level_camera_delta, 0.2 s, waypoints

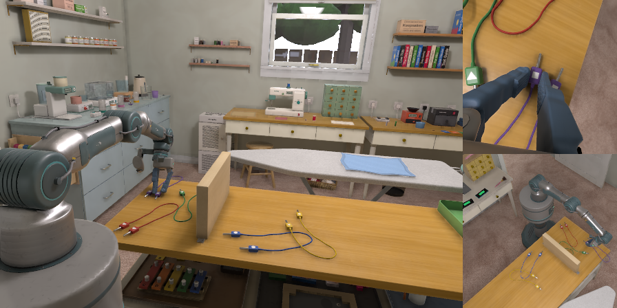R -303 583 1262, -4 87 -50, -100 0 7, 19. Base. Camera 1382, 1 30 95, 100 -4 0

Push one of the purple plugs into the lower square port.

R502472495501499499481 B499500500
